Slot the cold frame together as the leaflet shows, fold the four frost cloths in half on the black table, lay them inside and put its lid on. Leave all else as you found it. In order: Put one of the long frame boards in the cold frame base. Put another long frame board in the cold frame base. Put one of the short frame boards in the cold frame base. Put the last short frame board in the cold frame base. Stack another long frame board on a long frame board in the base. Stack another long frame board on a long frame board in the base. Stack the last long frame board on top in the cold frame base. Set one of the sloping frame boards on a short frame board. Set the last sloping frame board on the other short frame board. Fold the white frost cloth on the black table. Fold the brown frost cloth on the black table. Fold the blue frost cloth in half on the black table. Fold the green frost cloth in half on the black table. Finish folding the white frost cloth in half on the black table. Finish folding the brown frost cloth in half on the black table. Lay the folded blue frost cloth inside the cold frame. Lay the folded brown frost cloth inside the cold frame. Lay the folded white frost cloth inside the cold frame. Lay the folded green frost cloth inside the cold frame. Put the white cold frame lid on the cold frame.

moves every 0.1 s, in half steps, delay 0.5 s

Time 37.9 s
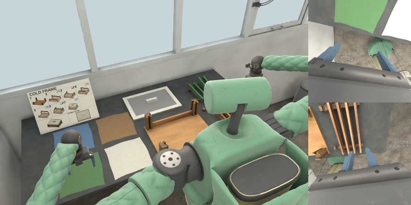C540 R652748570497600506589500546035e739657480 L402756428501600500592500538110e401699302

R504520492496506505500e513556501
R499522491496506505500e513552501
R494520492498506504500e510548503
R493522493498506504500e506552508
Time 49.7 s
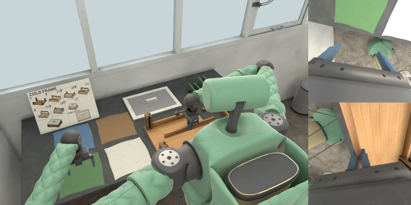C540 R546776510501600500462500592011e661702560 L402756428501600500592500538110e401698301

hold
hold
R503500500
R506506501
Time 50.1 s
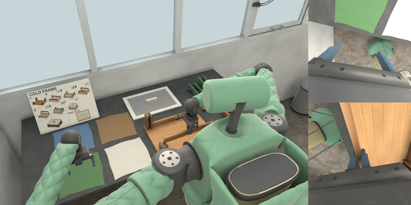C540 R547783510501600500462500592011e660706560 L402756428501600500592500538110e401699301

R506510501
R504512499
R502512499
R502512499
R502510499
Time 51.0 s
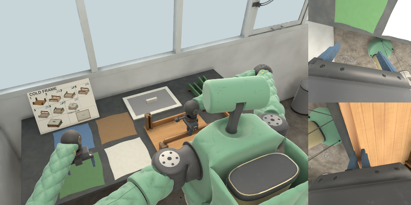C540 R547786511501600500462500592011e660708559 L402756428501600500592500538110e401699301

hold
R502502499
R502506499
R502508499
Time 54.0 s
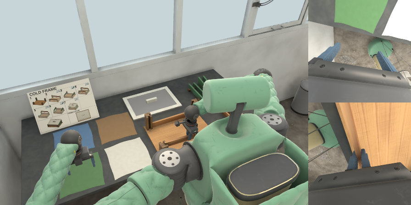C540 R546796510499600499462500592012e661715559 L402756428501600500592499538110e401699301

R504524499
R504524499
R502522499
R502520499
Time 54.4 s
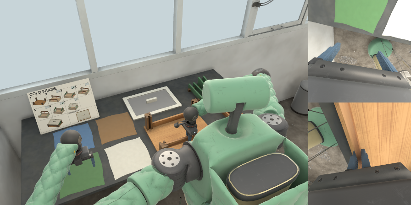C540 R547798511501600500462500592011e659715559 L402756428501600500592499538110e401699301

R503514500
R503514500
R503514500
hold
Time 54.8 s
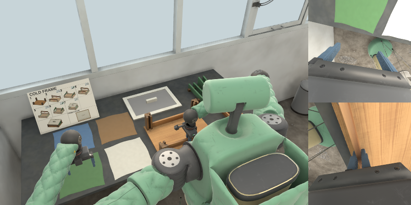C540 R547803511501600500462500592011e658718559 L402756428501600500592500538110e401699301

hold
hold
R503502500500500503515
hold
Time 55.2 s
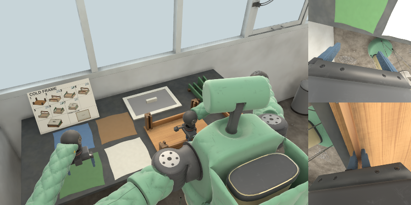C540 R547806511502600501462500592012e658720559 L402756428501600500592499538110e401699301

R504500499
R503496498500500500500
hold
hold
hold
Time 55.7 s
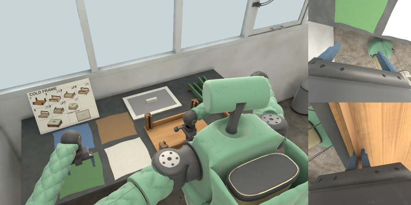C540 R547806511501600501462500592023e658720559 L402756428501600500592499538110e401699302

R502486499
R502470499
R503448500e501470504
R503430500e502456506
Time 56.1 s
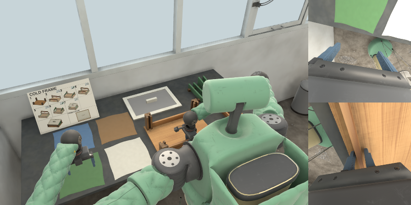C540 R547806511501600500462500592027e658720559 L402756428501600500592499538110e401699301

R502412499e502448506
R502404499e504446505
R501398502500502500500e502442503
R503400508500504500500
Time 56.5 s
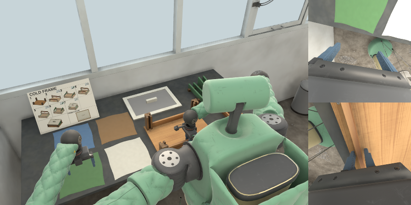C540 R547801511501600500462500592027e659717559 L402756428501600500592500538110e401699301

R510418535500512500500
R518440563500522500500
R523468587500530500500
R525486596500532500500
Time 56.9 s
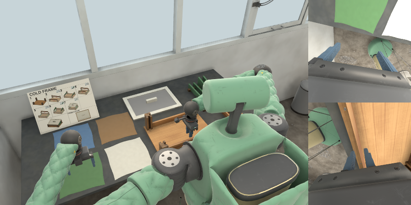C540 R547782511501600501462500593027e660705560 L402756428501600500592499538110e401699301

R524498598500534500500e544498483
R523498600500534500500e534492485
R523498600500534500500
R522498595501534502500
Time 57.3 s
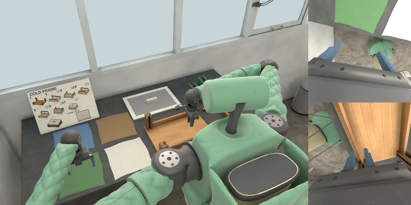C540 R549769522501600500475500597027e669698557 L402756428501600500592499538110e401699301

R525500596503534500500
R524498598503534500500
R524498598500534500500e511496495
R524498598500534500500
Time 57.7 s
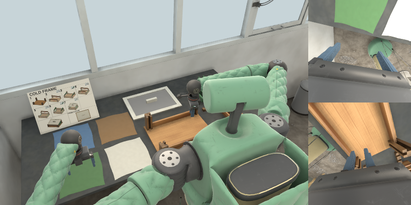C540 R554769543501600499499501600027e678697553 L402756428501600500592499538110e401698301

R523496600503534500500
R523498597503534500500
R523498597501534502500
R524496598500534500500e489502505
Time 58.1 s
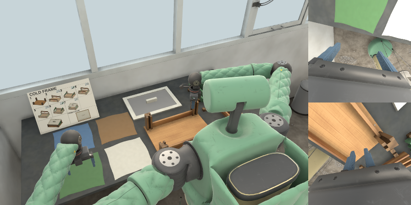C540 R559769563501600499523500597027e683698550 L402756428501600500592500538110e401698301

R524496598502534499500e483500510
R524496598503534500500e481498508
R524498598503534500500e478504511
R525498596500534500500e472504513
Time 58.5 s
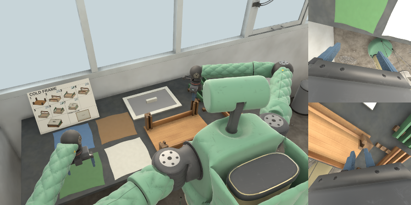C540 R563769581501600500544500590027e684698550 L402756428501600500592500538110e401698301

R523498597500534500500e469506515
R524496598503534500500e463500517
R524498598503534500500
R523502597503532500500
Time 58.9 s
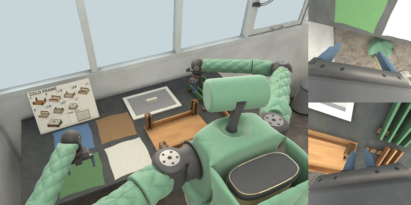C540 R568769602501600500564500576027e682698551 L402756428501600500592499538110e401698301

R522520588501530502500
R518542576500526500500
R516572553502518499500e456536517
R508588524503510500500e467538512 Le488498511
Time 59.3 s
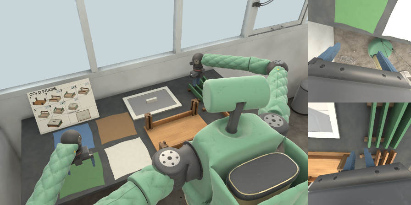C540 R573769625501600499583500556027e676698554 L402756428501600500592500538110e401699301

R506594505e474542509
R502582499
R502574496
R502554499
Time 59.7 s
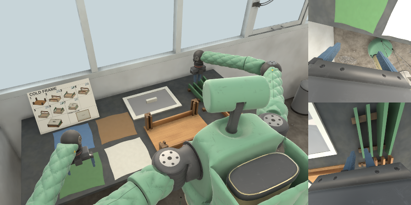C540 R576777641500600499592500540027e669702557 L402756428501600500592500538110e401699301

R502544499
R503540498
R503532498
R503526498
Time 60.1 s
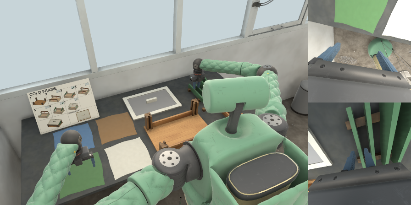C540 R577796642500600500593500538027e667710557 L402756428501600500592500538110e401699301

R503514500500500500500
R503502500
Re484498505
R500496497500500500473
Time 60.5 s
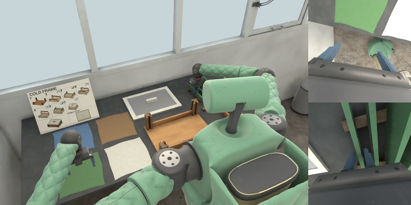C540 R577804642500600500593500538027e665714557 L402756428501600500592499538110e401699301

hold
hold
hold
hold
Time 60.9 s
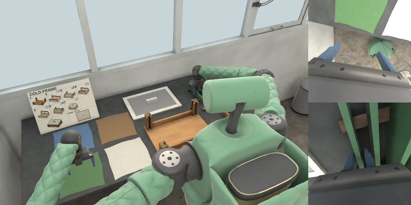C540 R577807642500600500593500538027e665715557 L402756428501600500592499538110e401699301

hold
R502486499
R502472499
R503454500
R504442499
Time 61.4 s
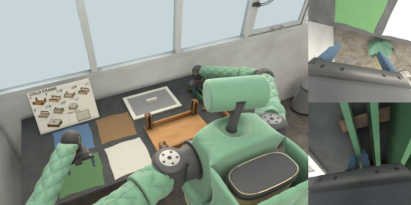C540 R577806642500600500593500538011e664714557 L402756428501600500592499538110e401698301

R503424498
R502410499e501464502
R502398499e500454503
R500396497
R495398489
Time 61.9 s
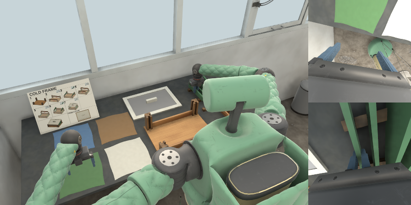C540 R577800642500600500593500538011e666711557 L402756428501600500592500538110e401698301

R488408477
R472436454
R456464428e496486501
R446488415e492494503
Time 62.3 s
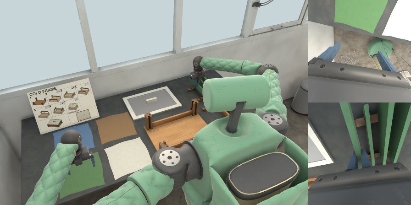C540 R577782642500600500593500538011e669702557 L402756428501600500592500538110e401698301

R444494412e486494505 Le491502511
R444500412e485502506
R445498414e480502507 Le491506511
R444498412e479502508
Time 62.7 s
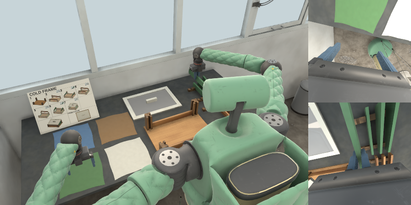C540 R572766635500600500593500538011e671698556 L402756428501600500592500538110e401698301

R447500413e473506510
R445498414e467502512
R445500414e467504512
R444496412e462502513
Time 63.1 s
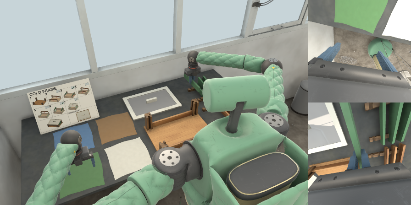C540 R560765618501600500593499538011e670696556 L402756428501600500592499538110e401698301

R447498413e458502513
R446498415e453504514
R444496412e449504515
R445498414e446500514
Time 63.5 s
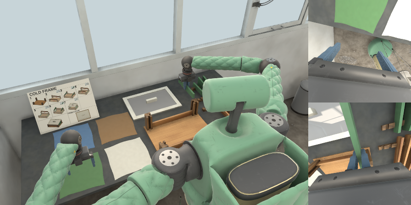C540 R548766600501600500593499538011e666696558 L402756428501600500592500538110e401698301

R446498411
R446498415
R445496414
R445498414
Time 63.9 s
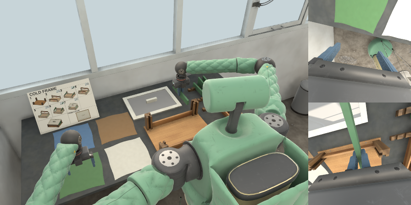C540 R536765583501600500593499538011e658696560 L402756428501600500592500538110e401698301

R446498415e427500511
R445496414e421498510
R447496413e421500507 Le491500511
R447498413e420504506
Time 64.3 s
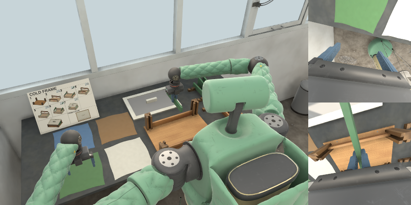C540 R523766565501600500593499538011e647696563 L402756428501600500592500538110e401698301

R446500411
R443494415
R447502417
R459516433
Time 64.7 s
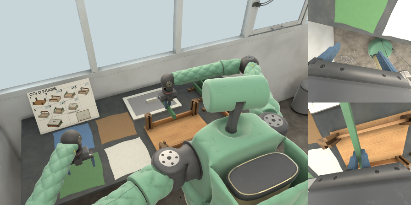C540 R511765547501600500593499538011e634695565 L402756428501600500592499538110e401697301

R471530449
R486532473
R497526490e482514498
R503514498
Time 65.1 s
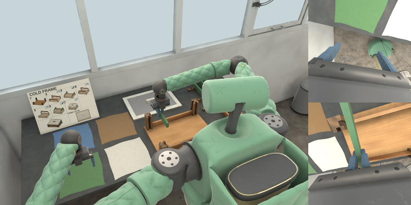C540 R499766530501600500593499538011e617696566 L402756428501600500592500538110e401699301

hold
hold
hold
hold
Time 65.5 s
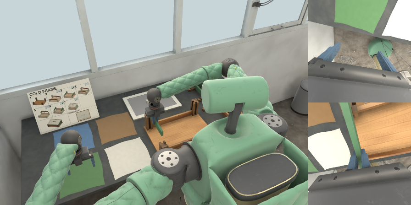C540 R493772521501600500593499538011e610700565 L402756428501600500592499538110e401698301

hold
R506502501
R506506501500498500500
R504508499
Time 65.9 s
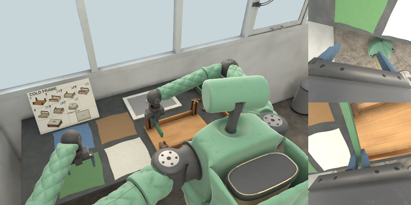C540 R493773521500600500593500538011e610700565 L402756428501600500592500538110e401698301

R503510500
R503510500
R502510499
R502510499
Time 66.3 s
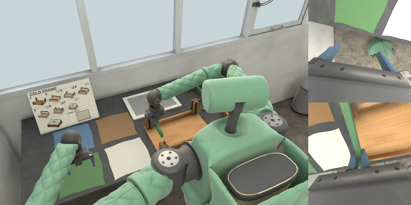C540 R494774521501600500592500538011e611701565 L402756428501600500592500538110e401698301

R503510498
hold
hold
hold
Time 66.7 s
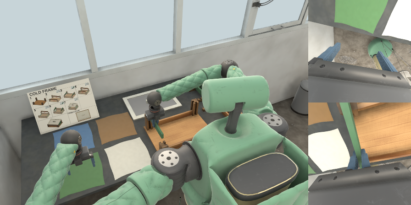C540 R494777521501600500592500539011e610702565 L402756428501600500592499538110e401698301

R503506500
R503516500
R502522499
R502522499
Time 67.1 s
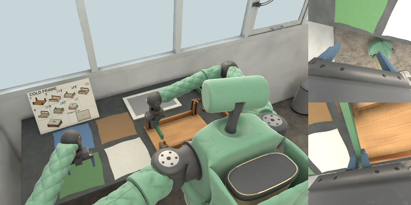C540 R494778521501600500592499539011e610703565 L402756428501600500592500538110e401698301

R502522499
R503520498
R503518498
R503518498
R502512499501500502500
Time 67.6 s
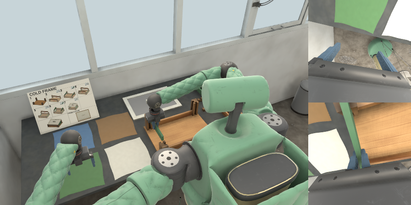C540 R494782521501600500592499539011e610706565 L402756428501600500592500538110e401698301

hold
hold
hold
R503496500504500502500
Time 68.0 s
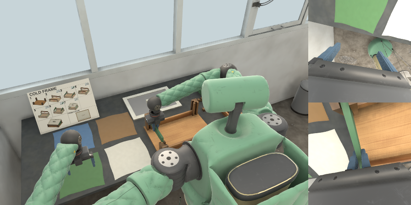C540 R494787521501600499592499539012e610709565 L402756428501600500592500538110e401698301

Re493492500
R503494500504500502500
R502494499504500502500
hold
R502496499503500500500
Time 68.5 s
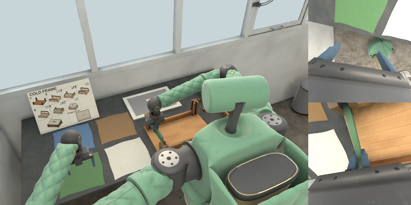C540 R494788521501600499592500539011e610709565 L402756428501600500592500538110e401698301

R502494499
R502494499504500502500
R503494500
R503494500
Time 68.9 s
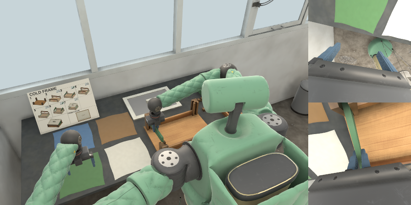C540 R494787521499600502592500539011e610708565 L402756428501600500592500538110e401698301

R503492498501500502500
hold
R502494499504500502500
hold
